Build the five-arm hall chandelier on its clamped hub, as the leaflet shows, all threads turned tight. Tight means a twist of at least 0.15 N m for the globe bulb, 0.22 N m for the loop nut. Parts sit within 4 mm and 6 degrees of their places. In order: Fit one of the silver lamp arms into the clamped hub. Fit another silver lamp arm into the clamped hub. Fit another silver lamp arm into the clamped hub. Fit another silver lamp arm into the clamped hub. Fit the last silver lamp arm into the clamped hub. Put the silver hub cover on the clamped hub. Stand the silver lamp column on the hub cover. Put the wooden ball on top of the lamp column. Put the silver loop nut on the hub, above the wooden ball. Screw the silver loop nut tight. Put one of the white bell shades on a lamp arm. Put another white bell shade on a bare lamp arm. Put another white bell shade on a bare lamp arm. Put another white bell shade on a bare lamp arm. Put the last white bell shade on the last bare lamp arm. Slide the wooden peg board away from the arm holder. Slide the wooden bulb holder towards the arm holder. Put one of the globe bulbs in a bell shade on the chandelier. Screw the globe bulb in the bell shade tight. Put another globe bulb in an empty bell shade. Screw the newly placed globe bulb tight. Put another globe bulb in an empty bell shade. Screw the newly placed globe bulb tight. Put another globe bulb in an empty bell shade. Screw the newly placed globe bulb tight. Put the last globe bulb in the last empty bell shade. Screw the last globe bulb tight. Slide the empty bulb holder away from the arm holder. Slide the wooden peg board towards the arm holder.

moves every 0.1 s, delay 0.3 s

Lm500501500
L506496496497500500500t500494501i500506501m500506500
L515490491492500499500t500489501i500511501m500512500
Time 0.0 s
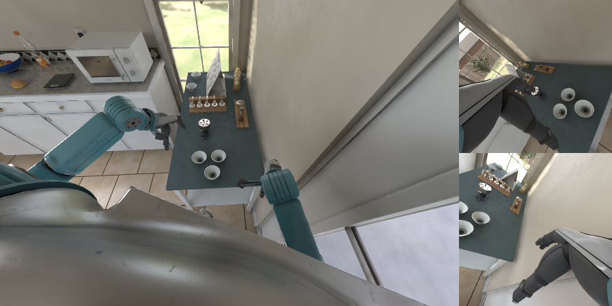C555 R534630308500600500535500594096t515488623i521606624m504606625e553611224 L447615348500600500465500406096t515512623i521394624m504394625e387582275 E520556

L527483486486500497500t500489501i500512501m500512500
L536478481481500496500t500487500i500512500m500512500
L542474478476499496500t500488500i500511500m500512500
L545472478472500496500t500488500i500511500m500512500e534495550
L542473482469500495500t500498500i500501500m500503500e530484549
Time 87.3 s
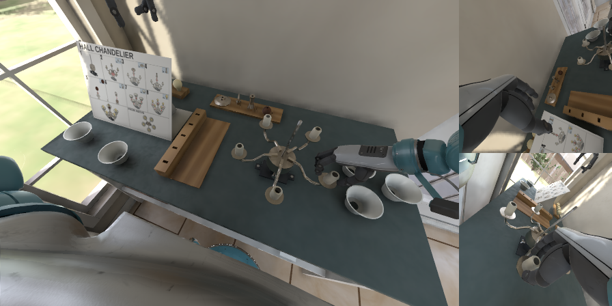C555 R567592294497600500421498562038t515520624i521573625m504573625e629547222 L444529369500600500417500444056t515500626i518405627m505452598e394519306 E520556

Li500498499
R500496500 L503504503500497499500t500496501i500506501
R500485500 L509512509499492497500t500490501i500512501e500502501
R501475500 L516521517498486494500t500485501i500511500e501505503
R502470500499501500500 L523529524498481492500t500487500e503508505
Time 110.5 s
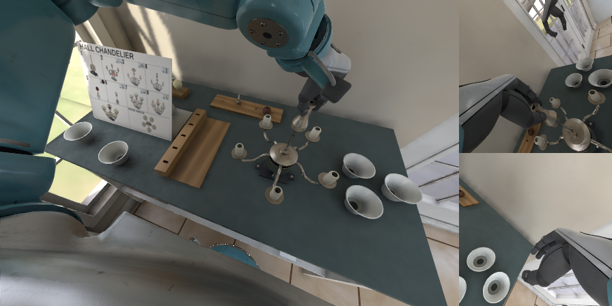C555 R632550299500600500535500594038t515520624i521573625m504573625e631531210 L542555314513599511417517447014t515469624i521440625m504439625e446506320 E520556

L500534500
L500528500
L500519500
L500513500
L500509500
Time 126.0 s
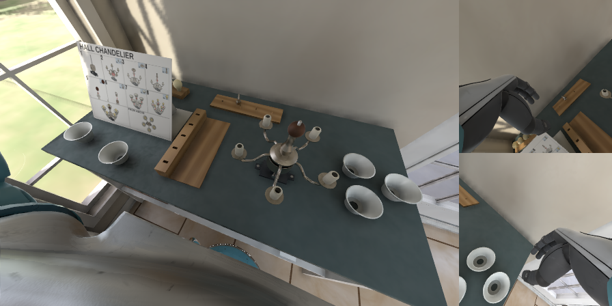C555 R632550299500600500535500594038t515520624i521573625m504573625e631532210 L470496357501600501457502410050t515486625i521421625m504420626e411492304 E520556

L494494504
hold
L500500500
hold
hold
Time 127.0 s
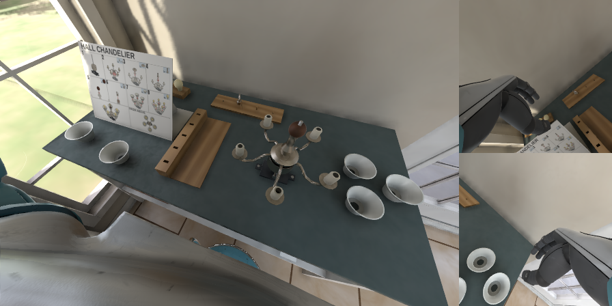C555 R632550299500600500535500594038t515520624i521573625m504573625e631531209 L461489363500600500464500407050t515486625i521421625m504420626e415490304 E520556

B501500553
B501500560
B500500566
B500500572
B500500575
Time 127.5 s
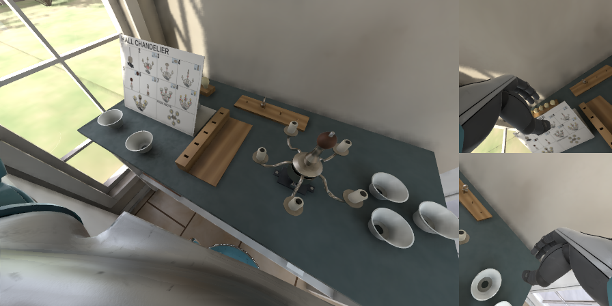C555 R632550299500600500535500594038t515520624i521573625m504573625e631531206 L461489363500600500464500407050t515486625i521421625m504420626e417490305 E520556

B501500577
B501499578
B500499578
B500500576
B500500572
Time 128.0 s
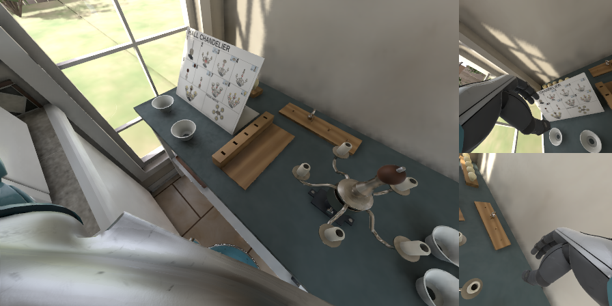C555 R632550299500600500535500594038t515520624i521573625m504573625e631531210 L461489363500600500464500407050t515486625i521421625m504420626e414490303 E520556

B501500568
B501500562
B500500555
B500500546
B500500537
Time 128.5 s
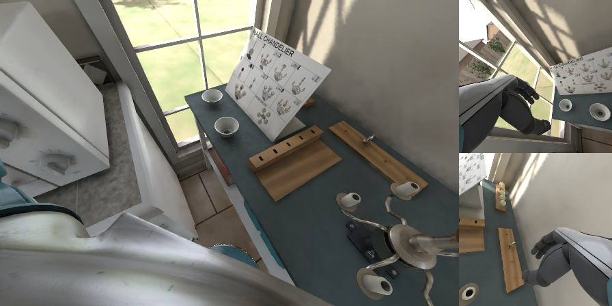C555 R632550299500600500535500594038t515520624i521573625m504573625e631531210 L461489363500600500464500407050t515486625i521421625m504420626e414490303 E520556

B500500528
B500500518
hold
hold
hold
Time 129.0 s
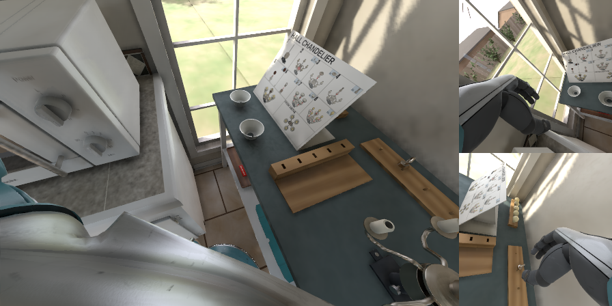C555 R632549299500600500535500594038t515520624i521573625m504573625e631531210 L461489363500600500464500407050t515486625i521421625m504420626e415490303 E520556

hold
hold
hold
hold
E495498
E476490
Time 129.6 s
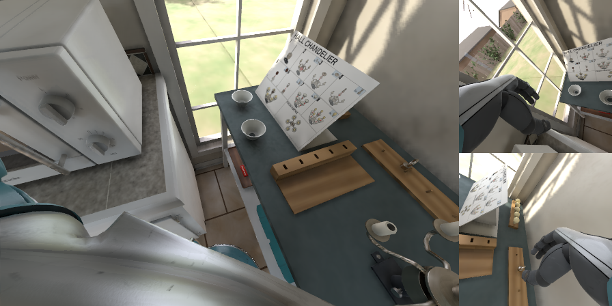C555 R632550299500600500535500594038t515520624i521573625m504573625e631531210 L461489363500600500464500407050t515486625i521421625m504420626e414490303 E520556

E448478
E415465
E386453
E364443
E351438
E348437
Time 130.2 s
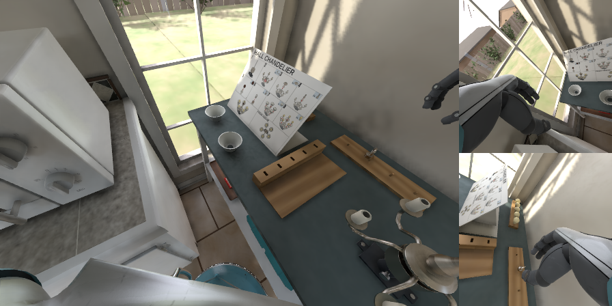C548 R604552334500600500504500600038t515520624i521573625m504573625e631534250 L422492343500600500495500400050t515486625i521421625m504420626e396492272 E502548

E355440
E373447
E400458
E434472
hold
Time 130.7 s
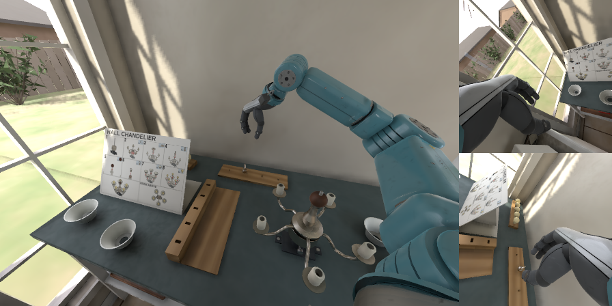C529 R499559375500600500432500573038t515520624i521573625m504573625e578541334 L365499251500600500568500426050t515486625i521421625m504420626e398499183 E457529

hold
hold
hold
hold
hold
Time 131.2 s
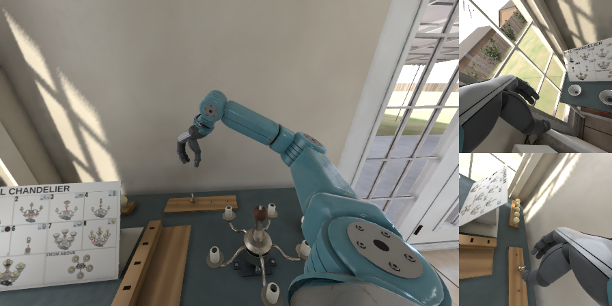C523 R465561370500600500417500556038t515520624i521573625m504573625e551543349 L363501219500600500583500444050t515486625i521421625m504420626e410502160 E444524

hold
R495493502500504500500t500494500i500507500m500507500
R488488504500509500500t500490500i500510500m500511500
R475495507500518500500
R464508511500527500500
R459516514501532500500
R461520515501534500500
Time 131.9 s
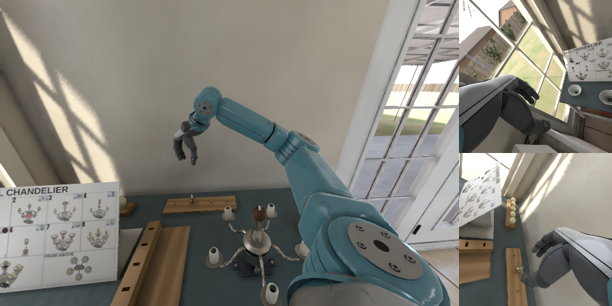C523 R460559372500600500426500567055t515512624i521582625m504582625e544542350 L363501219500600500583500444050t515486625i521421625m504420626e410502160 E444524

R469526517501533500500
R478533521501532500500e461505493
R492542525501530500500e474510495
R505550528501528500500e486517497
R513554529501525500500e492521498
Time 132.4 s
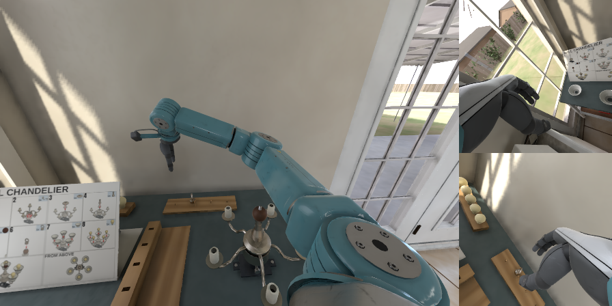C523 R443571381500600499475501597059t515510624i521583625m504584625e519543349 L363501219500600500583500444050t515486625i521421625m504420626e410502160 E444524

R517553529501524501500
R518553528501524501500
R517552527501523500500
R514548523500519500500
R511541517500514500500
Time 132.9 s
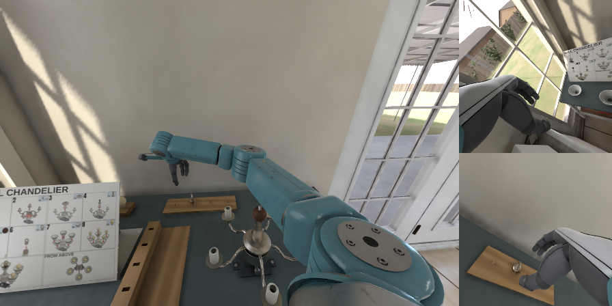C523 R448598396500600500522500597059t515510624i521583625m504584625e513553347 L363501219500600500583500444050t515486625i521421625m504420626e410502160 E444524

R506532509501508500500
R502524503
R500513500
R500505500
R500500500500500500500
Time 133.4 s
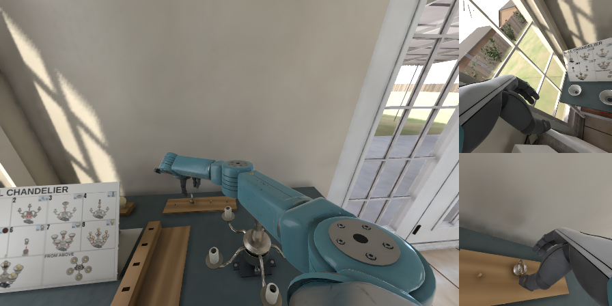C523 R454619403500600500543499590059t515510624i521583625m504584625e506562343 L363501219500600500583500444050t515486625i521421625m504420626e410502160 E444524

hold
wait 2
R499506500500498499500t500507500i500494500m500495500
R499513500500496499500
R499516499499495499500
R500515499499496499500t500504500i500495500m500496500
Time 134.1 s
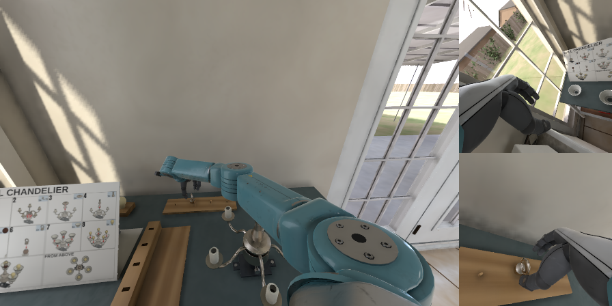C523 R453619403500600501543499590058t515510624i521583625m504584625e505563343 L363501219500600500583500444050t515486625i521421625m504420626e410502160 E444524

R500514499t500503500i500496500m500496500
R500515500500499500500t500503500i500496500m500496500
R500514500t500503500i500496500m500496500
R500513500t500503500i500496500m500496500
R500508500t499503500i500496500m500496500
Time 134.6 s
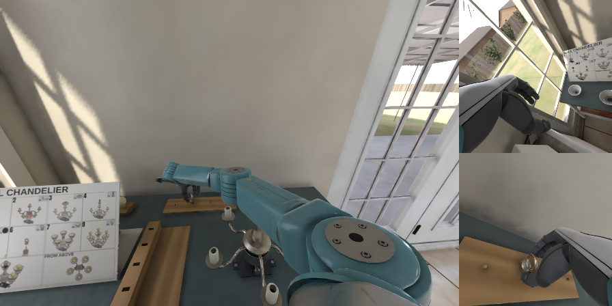C523 R453627403502600500538499593043t516518624i521574625m504576625e505567341 L363501219500600500583500444050t515486625i521421625m504420626e410502160 E444524

Rt499503500i500496500m500496500
Rt500503500i500496500m500496500
Rt500503500i500496500m500496500
Rt500503500i500496500m500496500
Rt500503500i500496500m500496500
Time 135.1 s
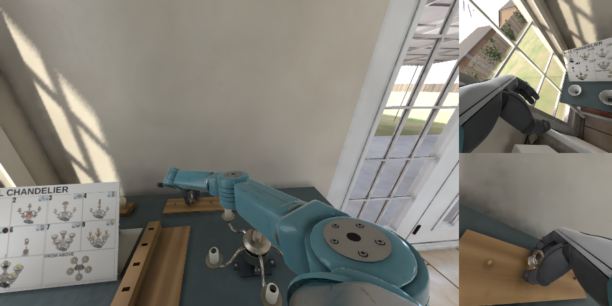C523 R453632403502600500537500593033t515522624i521569625m504571625e504568341 L363501219500600500583500444050t515486625i521421625m504420626e410502160 E444524

Rt500503500i500496500m500496500
Rt500504500i500496500m500496500
Ri500496500m500496500
Rt500499500i500501500m500496500
Rm500496500
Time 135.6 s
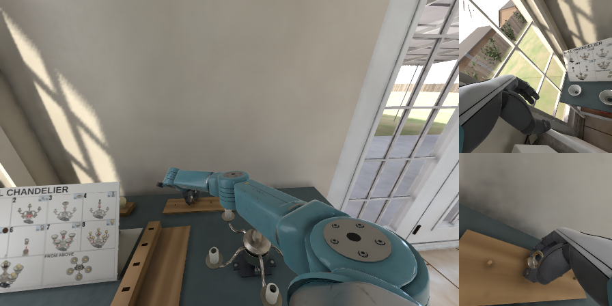C523 R453631403502600500537500593022t515526624i521563625m504564625e504568341 L363501219500600500583500444050t515486625i521421625m504420626e410502160 E444524

Rt500501500i500499500m500501500
Rt501509499i500494499m500500499
R500495500t501516496i500490497m500498498e502494503
R500486500t501516496i499490497m500495498
R500477500
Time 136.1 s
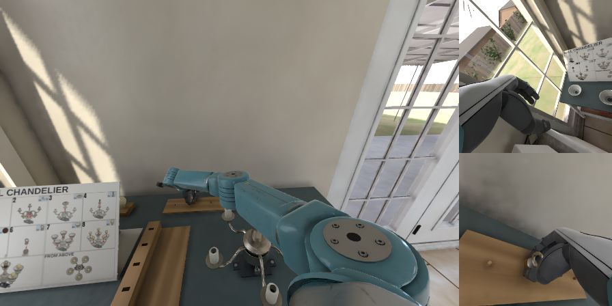C523 R453631403502600500537500593022t515525624i521562625m504561625e504568341 L363501219500600500583500444050t515486625i521421625m504420626e410502160 E444524

R500473500t501514496i499490497m500494498
R500471497500496500500i500489496
R499469492500489500500t501516495i500488496m500493498
R499467486500480500500
R498466482499473500500t501517495i499489496
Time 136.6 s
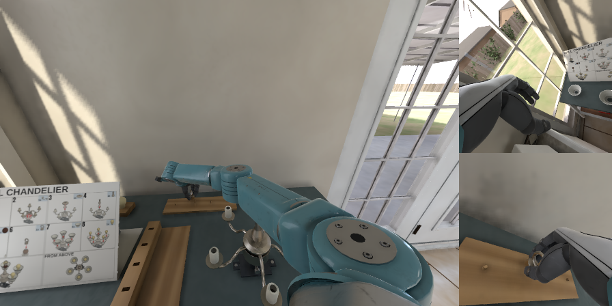C523 R453620402502600500535499594017t515529624i521560625m504561625e508562344 L363501219500600500583500444050t515486625i521421625m504420626e411502160 E444524

R498466479499470500500
R497466478499468500500e533484508
R497467477499468500500e531485505
R497467477499468500500e527487503
R497466478499468500500e523487502
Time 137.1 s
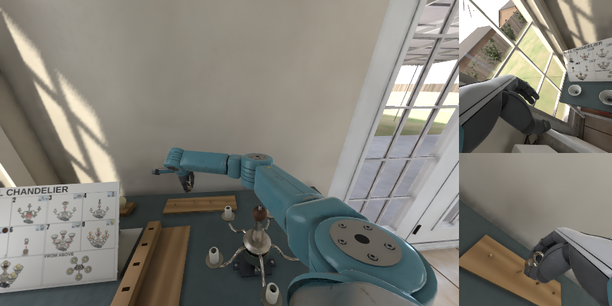C523 R452604394502600501495499600016t515529624i521560625m503561625e526555350 L363501219500600500583500444050t515486625i521421625m504420626e410502160 E444524

R497466478499468500500
R497467479499469500500
R498468479499470500500
R498473482500474500500
R498478486500480500500
